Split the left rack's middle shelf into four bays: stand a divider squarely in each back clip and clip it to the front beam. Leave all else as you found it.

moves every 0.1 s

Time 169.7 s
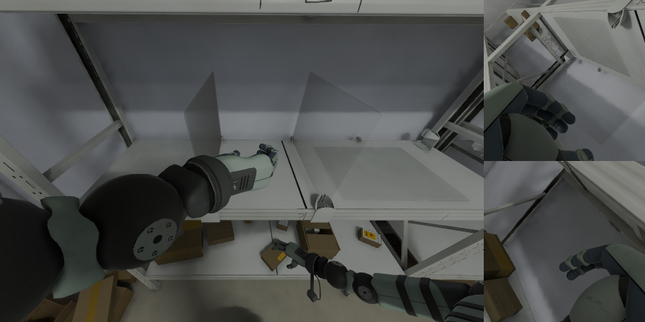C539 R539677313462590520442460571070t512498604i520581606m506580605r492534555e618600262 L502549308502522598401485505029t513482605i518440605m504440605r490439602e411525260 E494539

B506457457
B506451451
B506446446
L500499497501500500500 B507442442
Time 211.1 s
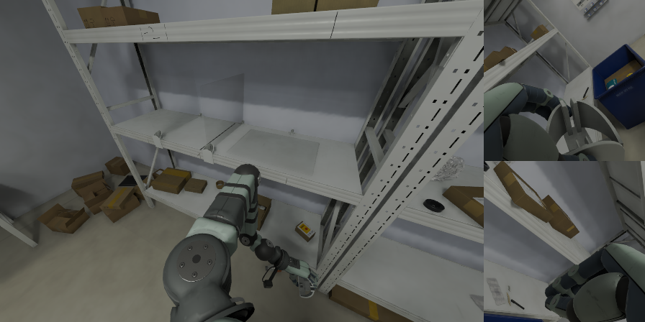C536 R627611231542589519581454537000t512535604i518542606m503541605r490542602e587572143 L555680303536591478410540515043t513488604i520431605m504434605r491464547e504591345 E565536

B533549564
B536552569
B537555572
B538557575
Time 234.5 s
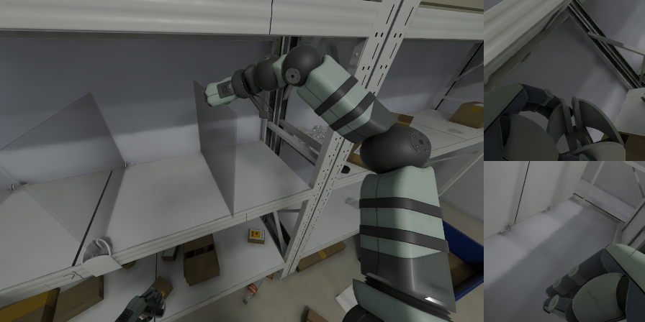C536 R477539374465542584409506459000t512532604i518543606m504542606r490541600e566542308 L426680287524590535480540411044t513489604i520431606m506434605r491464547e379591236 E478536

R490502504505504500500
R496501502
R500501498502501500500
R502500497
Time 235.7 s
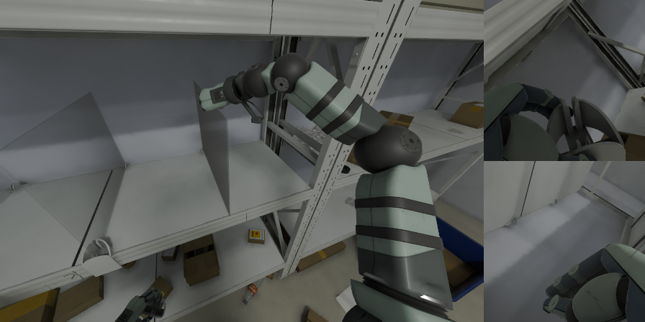C536 R474542375469540586408508463000t513532604i518543606m504542606r490541600e564542309 L426680287524590535480540411044t513489604i520431606m506434605r491464547e379591236 E478536

R501492497
R498492496503500501500
R496494495
R495497495503501501500i498481491r501495497
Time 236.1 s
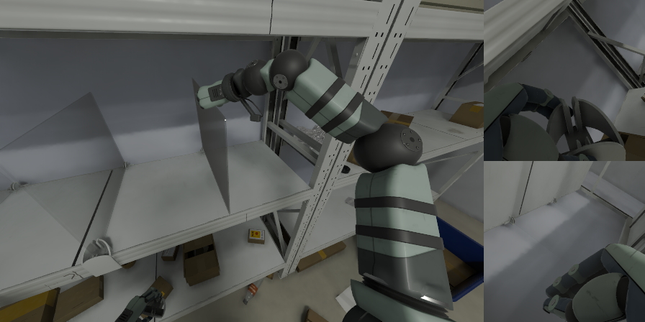C536 R473540374469539586408508463000t513532604i518543606m504542606r490541600e563541309 L426680287524590535480540411044t513489604i520431606m506434605r491464547e379591236 E478536

R495498495503501501500
R497499496
R500500497
R502501498502500501500
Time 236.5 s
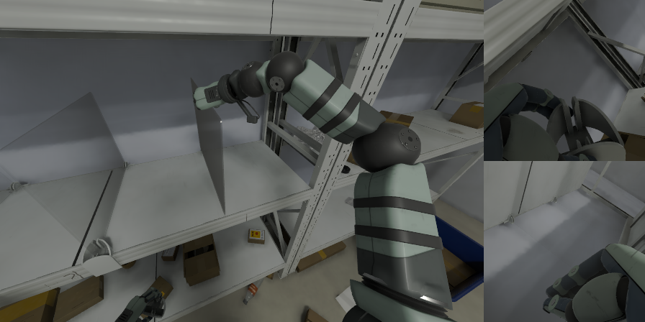C536 R471541374469538587407509463000t513532604i517543606m504542606r490541600e563541309 L426680287524590535480540411044t513489604i520431606m506434605r491464547e379591236 E478536

R502500498
R502499498
R501499498
hold
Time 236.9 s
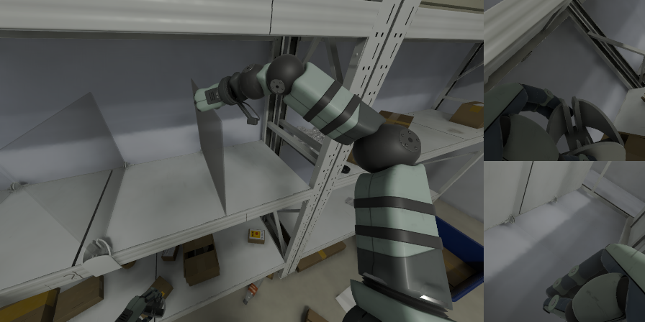C536 R471541374469538587407509464000t513532604i517543606m504542606r490541600e563541309 L426680287524590535480540411044t513489604i520431606m506434605r491464547e379591236 E478536

hold
hold
R502496499
R503494501501500500500
R503493502
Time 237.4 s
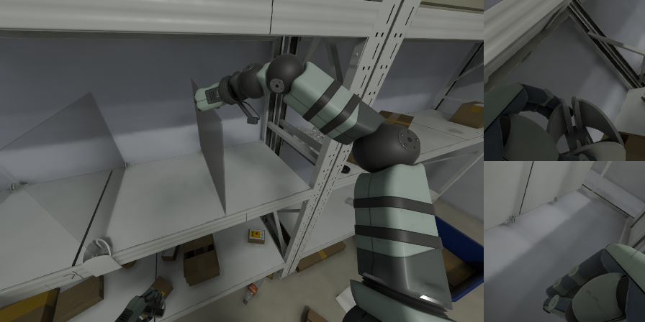C536 R471541374469539587407509463000t513532604i517543606m504542606r490541600e562541309 L426680287524590535480540411044t513489604i520431606m506434605r491464547e379591236 E478536

R502493502501500500500
R502494502500500500500
R502495502
R502497500
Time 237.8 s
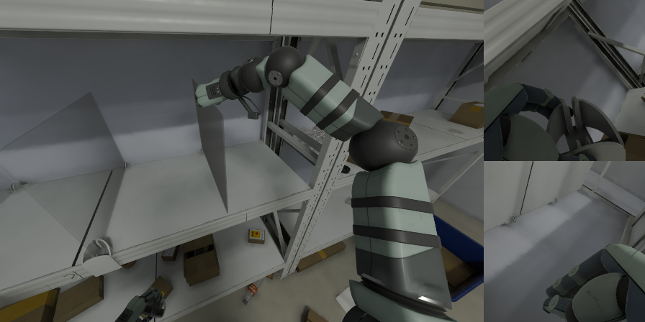C536 R472539376470541586407509463000t513532604i517543606m504542606r490541600e560540308 L426680287524590535480540411044t513489604i520431606m506434605r491464547e379591236 E478536

R502500499
R502501498
R502501498
R501500498
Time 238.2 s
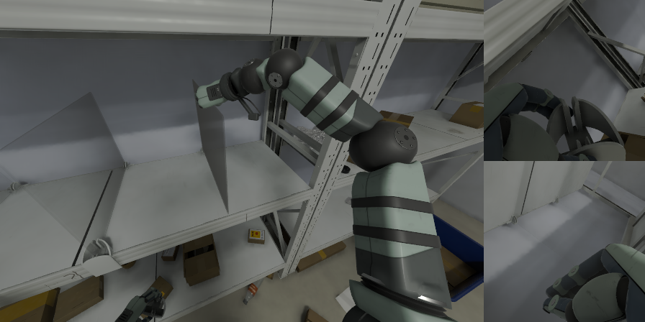C536 R472541376470541586407509463000t513532604i517543606m504542606r490541600e561540309 L426680287524590535480540411044t513489604i520431606m506434605r491464547e379591236 E478536

R501500498
Rt500532482m500490494r501495497
R501498497
hold
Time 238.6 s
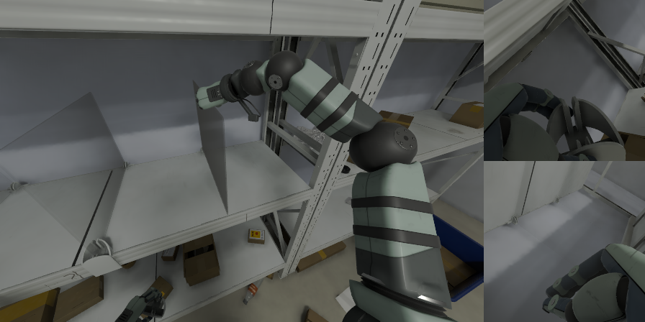C536 R472541376470540586407509463000t513532604i517542606m507542606r490540600e561540309 L426680287524590535480540411044t513489604i520431606m506434605r491464547e379591236 E478536

Rt499533482m498489493
hold
R500498498
R499498497m501490494r500496498
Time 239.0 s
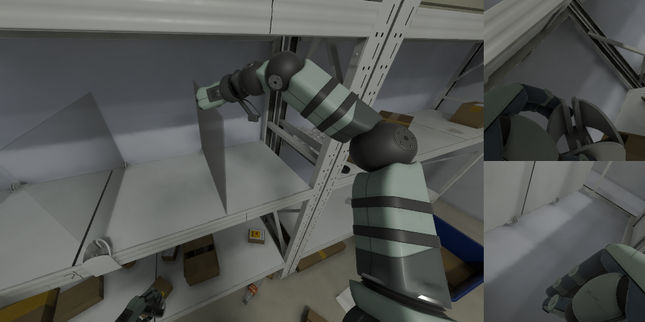C536 R472541376470540586407509463000t513532605i517542606m503541605r491540600e561540309 L426680287524590535480540411044t513489604i520431606m506434605r491464547e379591236 E478536

R498498497
R498498496m502492495
R499498497
R499498497r501495497
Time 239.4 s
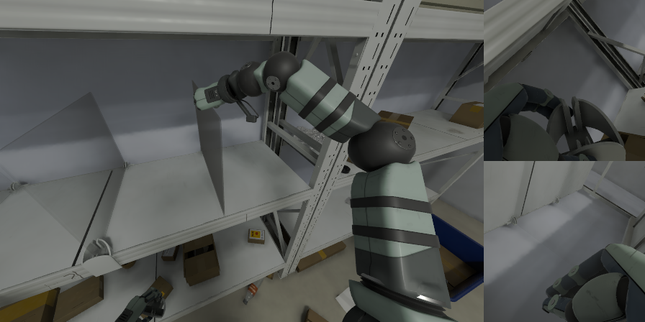C536 R470542376470540586407509463000t513532605i517543606m503542605r490540600e560540309 L426680287524590535480540411044t513489604i520431606m506434605r491464547e379591236 E478536

R499498497
R499499497
R499499497
R498498497
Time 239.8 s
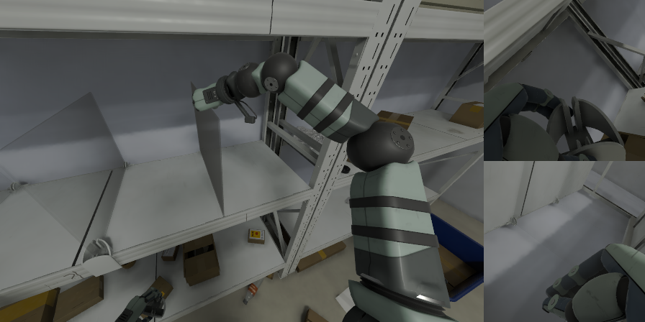C536 R469542375470540586407509463000t513532605i517543606m504542605r490540600e560540309 L426680287524590535480540411044t513489604i520431606m506434605r491464547e379591236 E478536

R498498497e497504503
R499498496e497505504
Re498503503
hold
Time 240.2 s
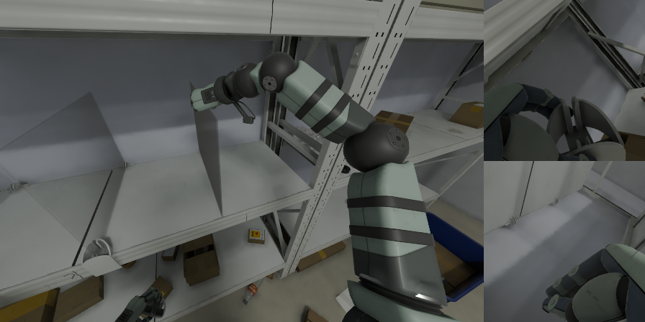C536 R468542375470541586407509463000t513532605i517543606m504542605r490540600e559541310 L426680287524590535480540411044t513489604i520431606m506434605r491464547e379591236 E478536

hold
hold
R501495498t498533482m501491495
R501493498
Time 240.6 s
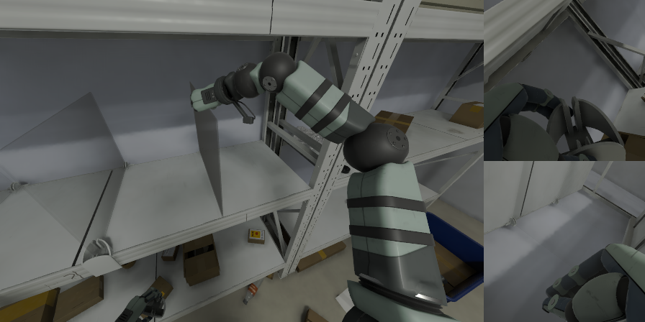C536 R468542375470541586407509463000t513532605i517543606m505542605r490540600e559541310 L426680287524590535480540411044t513489604i520431606m506434605r491464547e379591236 E478536

R502492497t498533481i498482491m500490494
R502491497m497489493
R502491497
R502493497m501492495
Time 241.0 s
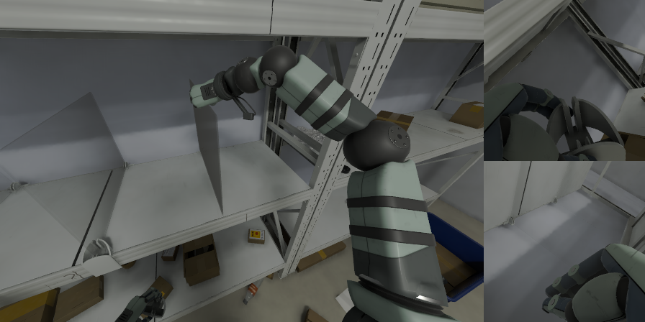C536 R468539375470540586407509463000t513532605i518543606m504541605r490540600e558540309 L426680287524590535480540411044t513489604i520431606m506434605r491464547e379591236 E478536

hold
R501497498
hold
Rm503493496
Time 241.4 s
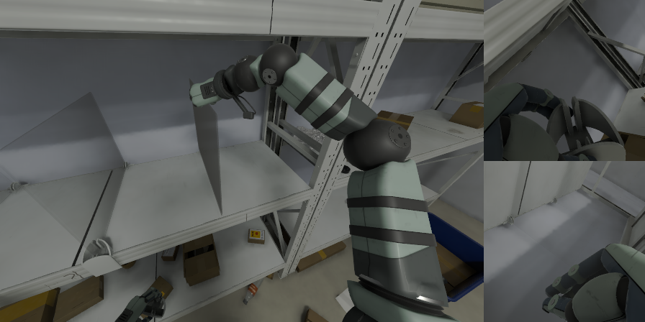C536 R468539375470540586407509463000t513532605i518543606m501541605r490540600e558539309 L426680287524590535480540411044t513489604i520431606m506434605r491464547e379591236 E478536

hold
hold
R505498497503500501500t497533481m500490495
R508499496504500500500
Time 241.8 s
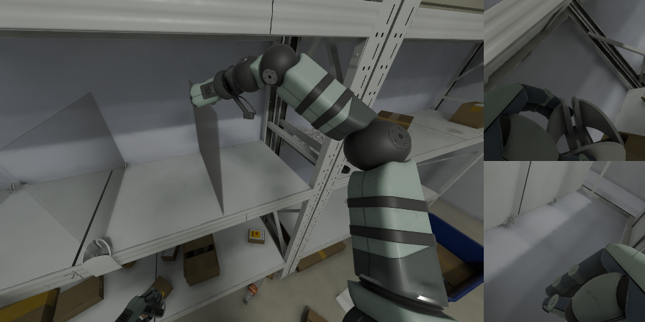C536 R469539375470540587407509463000t513532605i518543606m504542605r490540600e559540309 L426680287524590535480540411044t513489604i520431606m506434605r491464547e379591236 E478536

R509500496504500500500
R508500495504500500500m502493496
R506501496
R503501498
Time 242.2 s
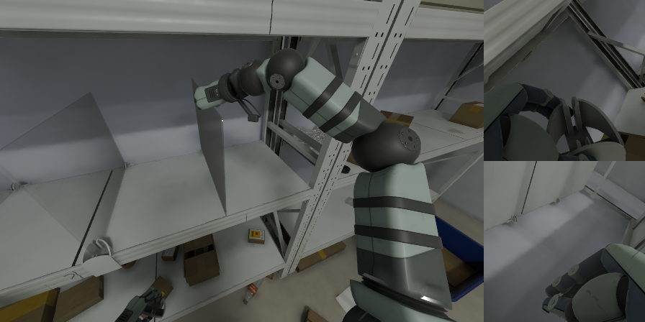C536 R472540374470538588407511464000t513532605i518543606m502541605r490540599e562540309 L426680287524590535480540411044t513489604i520431606m506434605r491464547e378591236 E478536

hold
R501500498
R501499497
hold
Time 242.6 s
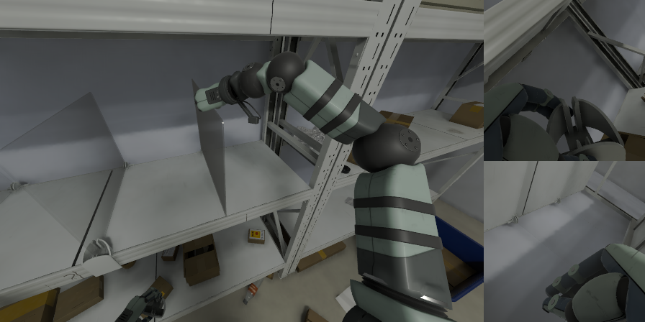C536 R472541374470538588407511464000t513532605i518543606m502542605r490540599e563541309 L426680287524590535480540411044t513489604i520431606m506434605r491464547e379591236 E478536

R501498498
hold
R501498498
hold
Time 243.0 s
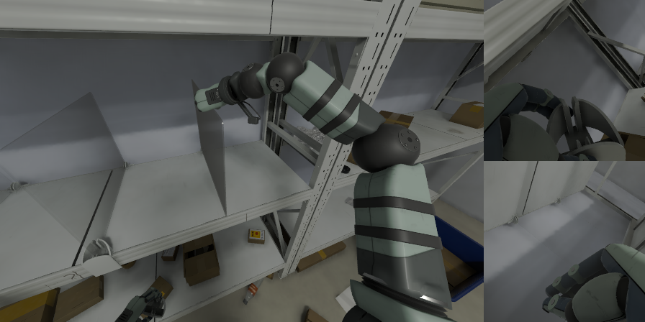C536 R472541374470538588407511464000t513532605i518543606m502542605r490540599e563541309 L426680287524590535480540411044t513489604i520431606m506434605r491464547e379591236 E478536

R502497498
R502496500
R502494503501500501500
R501493504
R501494504501500500500
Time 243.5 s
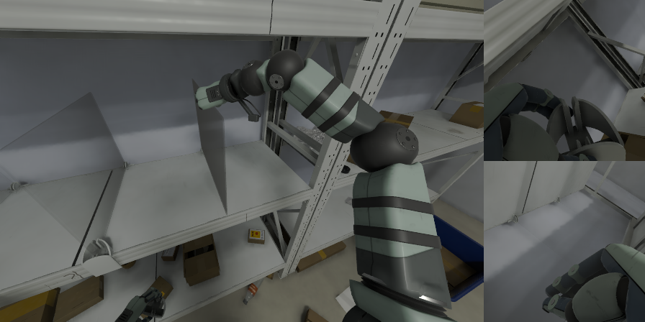C536 R472540376470538587407511464000t513532605i518543606m502542605r490540599e561541309 L426680287524590535480540411044t513489604i520431606m506434605r491464547e379591236 E478536

R501497501501500500500
R502500499
R502502498t496533481i497481491m502492496 Li499517497m499517495
R502501498
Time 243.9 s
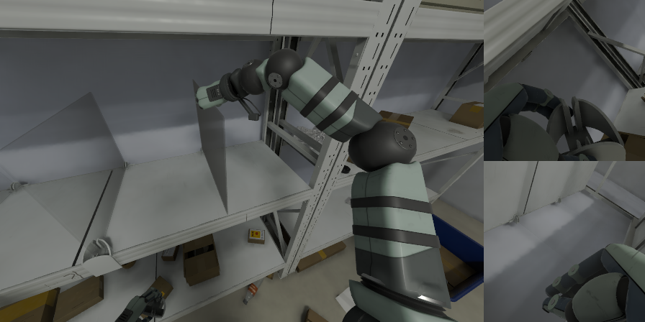C536 R472541377471539587408511464000t513532605i518543606m502542605r490540599e561540309 L426680287524590535480540411043t513489604i520431606m505434605r491464547e379591236 E478536

R501500498
R501500498
hold
hold
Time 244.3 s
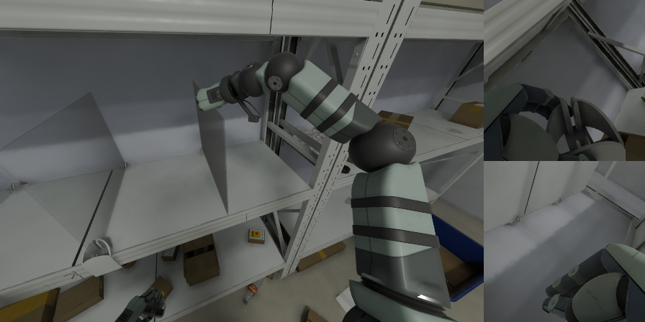C536 R472542377470539587408511464000t513532605i518543606m503542606r490540599e561541309 L426680287524590535480540411043t513489604i521432605m505434605r491464547e379591236 E478536

hold
R501500498
R500502498
R496502500501501499500
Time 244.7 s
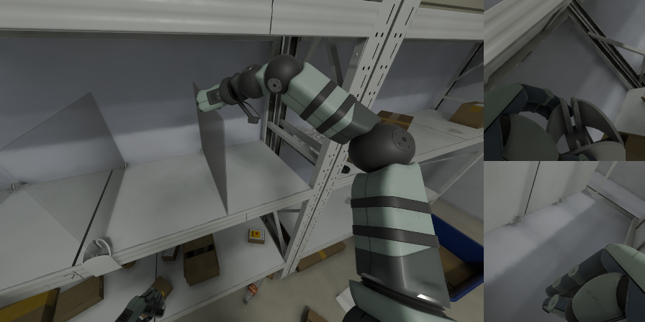C536 R472543377471539587407511464000t513532605i518543606m503542606r490540599e561541309 L426680287524590535480540411043t513489604i521432605m505434605r491464547e379591236 E478536

R493500501500501498500
R494500501
R497501500501500500500
R500502500
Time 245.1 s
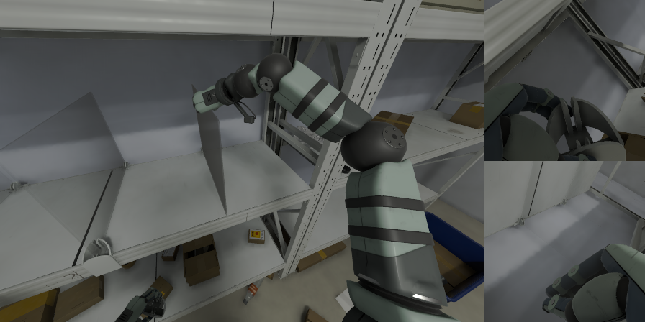C536 R469545378472542587408513464000t513532605i518543606m503542606r490540599e558540310 L426680287524590535480540411043t513489604i521432605m505434605r491464547e379591236 E478536

R502502500
R503503498502500501500
R502503496503500501500
R501501496
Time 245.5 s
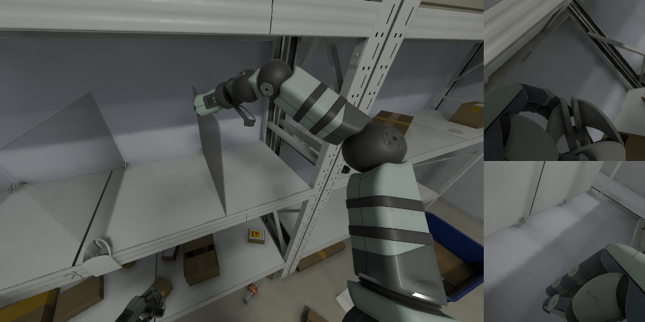C536 R469546378472540587407513464000t513532605i518543606m503542606r490540599e559542310 L426680287524590535480540411043t513489604i521432605m505434605r491464547e379591236 E478536

R501500497
hold
hold
Rt499525488i498485493m501493496r501496498 L511493498501499498500
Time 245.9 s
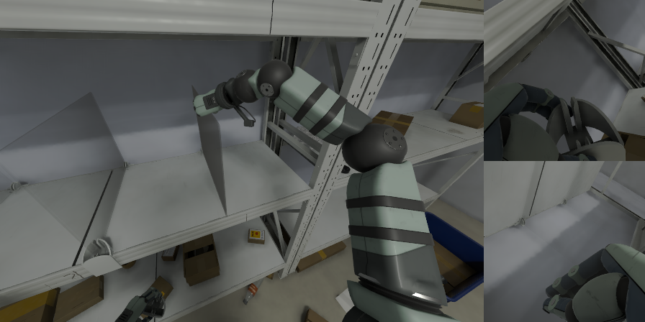C536 R469546378472540587407513464000t513532605i518543606m503542606r490540599e559542310 L426680287524590536481540411043t513489604i521432605m505434605r491464547e379591236 E478536

Rt498509497i499495498m500498499r500499499 L523487497503499496500
Rt500499500i500501500m500501500r500501500 L531483497504498495500
L534480498505498494500
Rm500501500r500501500 L536478500505498493500
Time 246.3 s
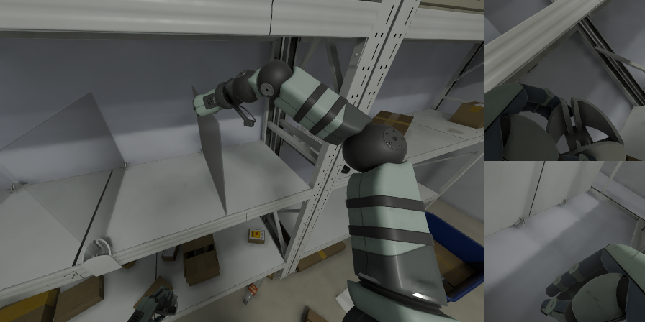C536 R469546378472540587407513464002t513529605i518544606m503543606r490541600e559542311 L439672286530586542487547413043t513489604i521432605m505434605r491464547e379595237 E478536

Rt499500499i500501500r500501500 L535478502505498493500
R501501499500500500500t499498499i500503500m500503499r500503500 L535479505505498492500e507520505
Rt499495500i500508500m500508500r500508501 L534479507505498492500e507522502
Rt500491500i500511500m500511500r500511502 L533478509505498493500e509523503
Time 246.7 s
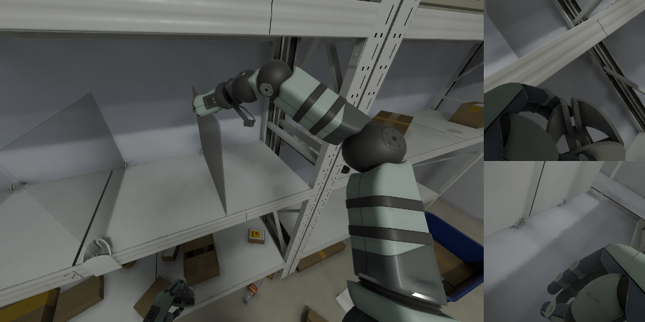C536 R469546378472540587407513464010t512526605i518549606m503548605r490546600e558542311 L454663289538579548495554416043t513489604i521432605m505434605r491464547e382604239 E478536

R502500498t500491500i500511499m500512500r500510502 L533478511505498493500e510525502
R504499494t500494500r500510501 L532478513505498493500e512527501
R507497487t500498500m500504500 L530478515506498493500e514527502
R511496476i500501500 L529478517506498493500e517524507
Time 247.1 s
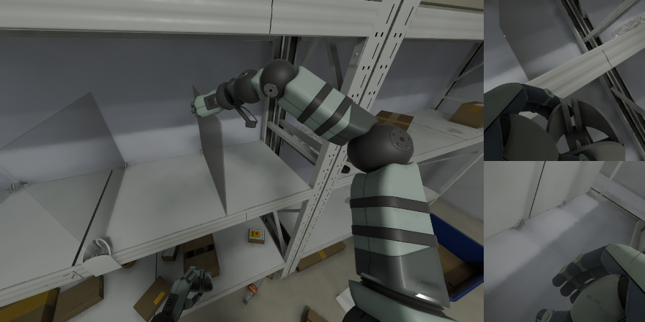C536 R471546374472540587407513464026t513519605i518558605m503558605r490557602e561542310 L468653296544570556504560420043t513489604i521432605m505434605r491464547e387615239 E478536

R514496467 L528479519505497493500e519522511
R516497463t500501500 L527479521505498493500e520519513
R515499462t500502500 L526480523505498493500e521515518
R514500463 L524480525505498493500e523510523
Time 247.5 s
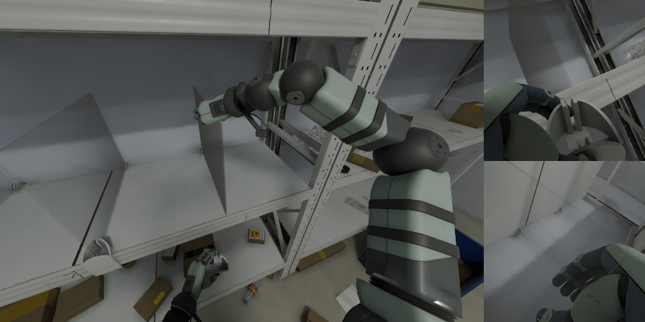C536 R477545359472540588407513465025t513520605i518558605m503558605r490558602e571542307 L480645306549561562513565425043t513489604i521432605m505434605r491464547e396624245 E478536

R513503465501499501500 L523480526505498493500e523505524
R512510469505499503500 L521480527505498494500e522502524
R511517473509498505500 L520481527504498494500e521499523
R508520479509498506500 L517484524503498495500e518499518
